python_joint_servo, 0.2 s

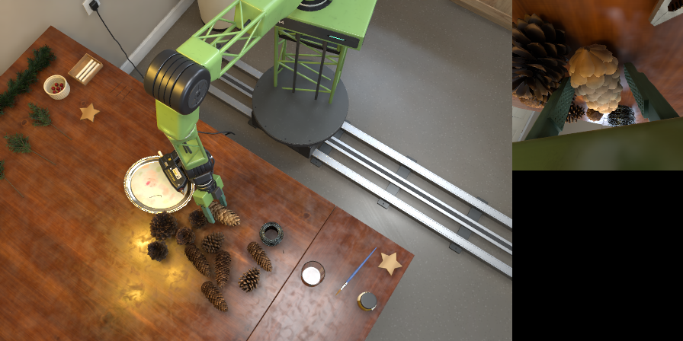R joints 13 67 114 124 31 -42, 812 -72 28, 35 35 -87, -94 16 -31, 73. Torso joints 856. Base. Camera 1195 261 1722, -32 -14 -94, -35 94 -3
arm.servo_j([0.231, 1.175, 1.997, 2.159, 0.536, -0.725])
arm.gripper.move(0.073)
torso.move(0.856)
base.move(0.000, 0.000, 0.000)

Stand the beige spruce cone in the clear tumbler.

arm.gripper.move(0.034)
